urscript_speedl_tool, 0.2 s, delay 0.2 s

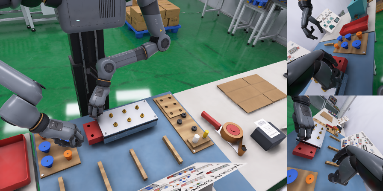R -218 638 407, 1 100 0, 99 -1 12, 39, tips 17 19 123, 26 74 125, 6 75 124, -13 40 67. L -158 716 631, 0 100 0, 23 0 97, 39, tips 16 -19 123, 26 -74 124, 6 -75 125, -13 -40 65. Base. Camera 821, 6 68 73, 100 -9 0

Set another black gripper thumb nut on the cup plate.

speedl(in_tool([0.000, 0.000, 0.000, 0.00, 0.00, 0.00]), a=5) # right
rq_move(152) # right
set_thumb([0.000, 0.000, 0.000]) # right
set_index([0.000, 0.000, 0.000]) # right
set_middle([0.000, 0.000, 0.000]) # right
set_ring([0.000, 0.000, 0.000]) # right
speedl(in_tool([-0.005, 0.001, -0.079, 0.00, 0.00, 0.00]), a=5) # left
rq_move(149) # left
set_thumb([0.000, 0.000, 0.000]) # left
set_index([0.000, 0.000, 0.000]) # left
set_middle([0.000, 0.000, 0.000]) # left
set_ring([0.000, 0.000, 0.000]) # left
set_base([0.000, 0.000, 0.00])
